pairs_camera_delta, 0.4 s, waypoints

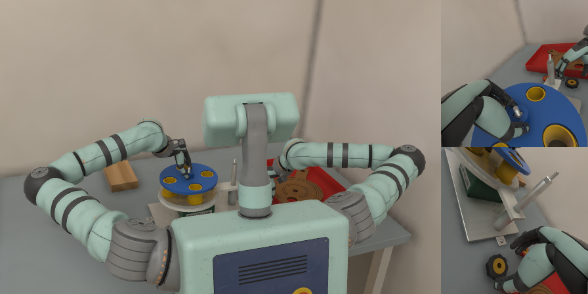R 130 149 1400, -5 89 45, -78 -32 54, 51, tips 13 8 105, 20 71 105, 5 72 105. L -93 76 1309, 38 87 33, -18 42 -89, 14, tips 12 -21 104, 13 -58 105, 5 -37 53. Base. Camera 812, 5 -89 -45

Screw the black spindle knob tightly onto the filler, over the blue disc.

R: position x=-2 y=+19 z=+9 grip=-1 thumb thumb_x=+0 thumb_y=+0 thumb_z=+0 index index_x=+0 index_y=+1 index_z=+0 middle middle_x=+0 middle_y=+0 middle_z=+0 | L: position x=+0 y=+2 z=+0 rotation rx=+0.0 ry=+0.0 rz=+0.0 grip=-13 thumb thumb_x=+0 thumb_y=+1 thumb_z=+0 index index_x=+0 index_y=+0 index_z=+0 middle middle_x=+0 middle_y=+0 middle_z=+0 | base forward=+0 left=+0 turn_left=+0.0
